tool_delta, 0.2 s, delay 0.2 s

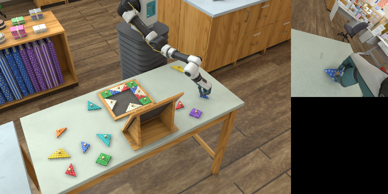R 359 1157 1283, 0 100 0, 99 0 -14, 4, tips 15 32 125, 16 57 126, 7 44 74, -10 40 66, -21 40 59. Base. Camera 1182, -2 68 74, 100 2 0

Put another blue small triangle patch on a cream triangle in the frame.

R501499490500500500496t500509498i501492498m500500495r500500495l500500497 B500500500
